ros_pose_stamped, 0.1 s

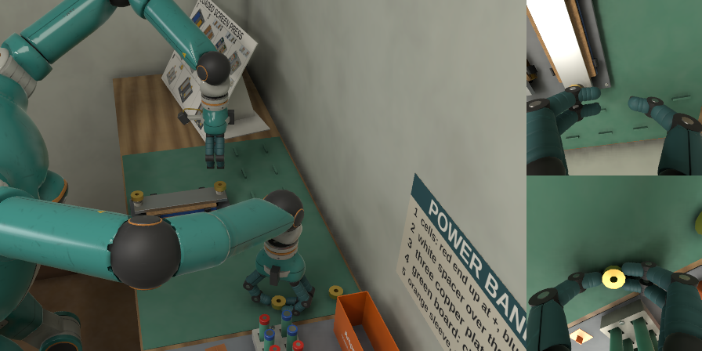R 560 -276 823, 0 0 -100, 86 -50 0, 23, tips 0 -23 130, 12 17 131, -12 17 131. L 516 123 904, 0 0 -100, 24 97 -1, 33, tips 0 26 130, 12 -24 130, -12 -24 131. Base. Camera 331 -1036 1690, 20 79 -58, 97 -24 1
right_pose: {position: {x: 0.5604, y: -0.2760, z: 0.8229}, orientation: {x: -0.867, y: -0.499, z: -0.002, w: 0.000}}
right_gripper: {position: 0.0228}
right_thumb: {thumb_x: 0.0000, thumb_y: -0.0229, thumb_z: 0.1296}
right_index: {index_x: 0.0115, index_y: 0.0173, index_z: 0.1309}
right_middle: {middle_x: -0.0115, middle_y: 0.0167, middle_z: 0.1310}
left_pose: {position: {x: 0.5160, y: 0.1229, z: 0.9038}, orientation: {x: -0.120, y: -0.993, z: 0.002, w: 0.001}}
left_gripper: {position: 0.0332}
left_thumb: {thumb_x: 0.0000, thumb_y: 0.0260, thumb_z: 0.1295}
left_index: {index_x: 0.0115, index_y: -0.0242, index_z: 0.1303}
left_middle: {middle_x: -0.0115, middle_y: -0.0244, middle_z: 0.1306}
base: {forward: 0.0000, left: 0.0000, turn_left: 0.000}

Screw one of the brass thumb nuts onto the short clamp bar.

right_pose: {position: {x: 0.5603, y: -0.2757, z: 0.8230}, orientation: {x: -0.867, y: -0.499, z: -0.002, w: 0.000}}
right_gripper: {position: 0.0225}
right_thumb: {thumb_x: 0.0000, thumb_y: -0.0236, thumb_z: 0.1295}
right_index: {index_x: 0.0115, index_y: 0.0196, index_z: 0.1304}
right_middle: {middle_x: -0.0115, middle_y: 0.0108, middle_z: 0.1310}
left_pose: {position: {x: 0.5159, y: 0.1230, z: 0.9037}, orientation: {x: -0.120, y: -0.993, z: 0.003, w: 0.001}}
left_gripper: {position: 0.0334}
left_thumb: {thumb_x: 0.0000, thumb_y: 0.0262, thumb_z: 0.1296}
left_index: {index_x: 0.0115, index_y: -0.0243, index_z: 0.1302}
left_middle: {middle_x: -0.0115, middle_y: -0.0245, middle_z: 0.1305}
base: {forward: -0.0001, left: 0.0000, turn_left: 0.000}
